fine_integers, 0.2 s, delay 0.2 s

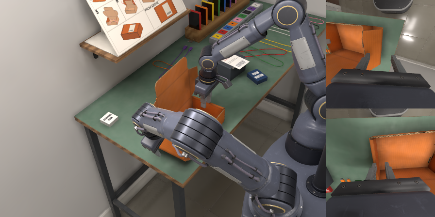R 472 -120 86, 7 -1 -100, -1 100 -1, 24. L 469 169 108, 7 -35 -93, 2 94 -35, 62. Base. Camera -90 802 1054, 48 -56 -68, -80 -59 -8
47182,-11962,8558,-140,30672,-193,2435,46871,16879,10762,36,30197,-5491,6200,0,0,0

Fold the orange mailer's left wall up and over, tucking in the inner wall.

47084,-12032,7777,-141,30707,-47,2427,46916,15216,10900,44,30152,-5853,8036,0,8,1
